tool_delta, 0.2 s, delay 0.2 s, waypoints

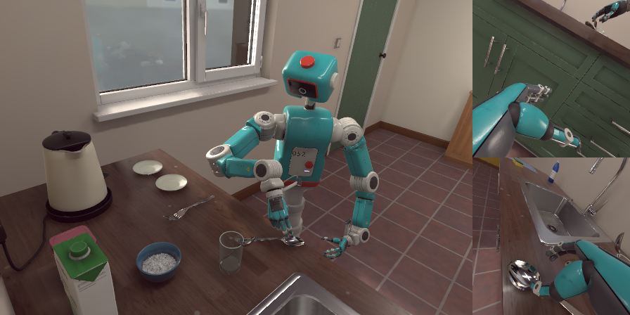R 170 530 622, 40 92 -6, -8 -4 -100, 37, tips 10 7 82, 16 54 83, 5 54 83, -7 26 43, -14 26 40. L 370 783 837, -99 10 9, 9 -2 100, 63, tips 10 8 81, 14 -69 82, 3 -70 83, -8 -70 80, -19 -69 68. Camera 1497, 3 46 89, 100 -6 0

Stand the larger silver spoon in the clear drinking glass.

R499500511500501501499t500500500i500500500m500501499r500501499l500500500 L500500501
